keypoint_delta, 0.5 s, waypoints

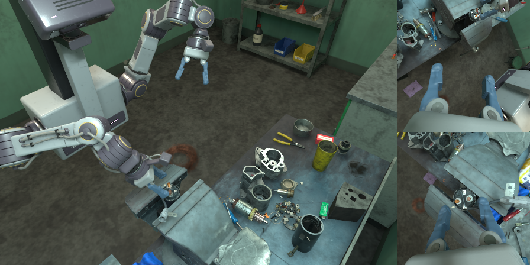R -107 621 447, 51 85 10, 19 0 -98, 49. L -25 468 731, -18 84 -52, -98 -21 1, 72. Base. Camera 919, -1 69 72, 100 1 0

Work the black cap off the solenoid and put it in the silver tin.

R511521504501499498501499498 B500500500
